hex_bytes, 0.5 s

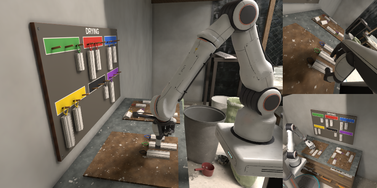R 79 517 759, -2 100 2, 19 -1 98, 33, tips 22 29 160, 22 104 162, 9 62 105, -14 57 94, -30 55 85. Base. Camera 1382, 0 32 95, 100 1 0

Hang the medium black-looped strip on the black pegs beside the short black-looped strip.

7BB7E58B78007B580DC2E800800800800800800800800800800800800800800800800800800
